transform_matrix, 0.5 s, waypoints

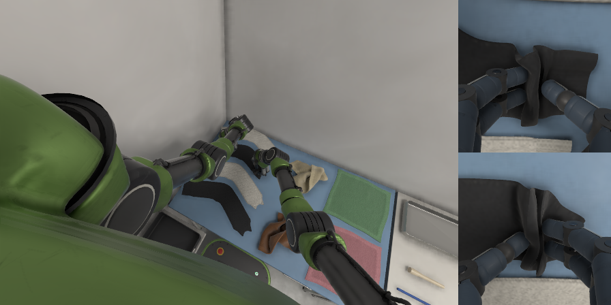R 557 114 818, 1 0 -100, -40 -91 -1, 12, tips 0 -14 145, 12 15 146, -12 16 146. L 586 313 818, 0 0 -100, -36 93 0, 13, tips 0 15 145, 12 -14 146, -12 -14 146. Base. Head 29 60. Camera 92 33 1757, 44 24 -86, 48 -88 0
right matrix: 0.915 -0.404 0.006 0.557 -0.404 -0.915 0.003 0.114 0.004 -0.005 -1.000 0.818; gripper: 0.012; thumb: 0.000 -0.014 0.145; index: 0.012 0.015 0.146; middle: -0.012 0.016 0.146
left matrix: -0.935 -0.356 0.000 0.586 -0.356 0.935 0.002 0.313 -0.001 0.002 -1.000 0.818; gripper: 0.013; thumb: 0.000 0.015 0.145; index: 0.012 -0.014 0.146; middle: -0.012 -0.014 0.146
base: 0.000 0.000 0.000
head: 0.501 1.043

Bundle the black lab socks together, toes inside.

right matrix: 0.915 -0.403 0.003 0.556 -0.403 -0.915 0.000 0.116 0.003 -0.001 -1.000 0.815; gripper: 0.000; thumb: 0.000 -0.005 0.146; index: 0.012 0.007 0.147; middle: -0.012 0.009 0.147
left matrix: -0.935 -0.356 -0.001 0.586 -0.356 0.935 -0.002 0.310 0.002 -0.002 -1.000 0.814; gripper: 0.000; thumb: 0.000 0.007 0.146; index: 0.012 -0.006 0.147; middle: -0.012 -0.005 0.147
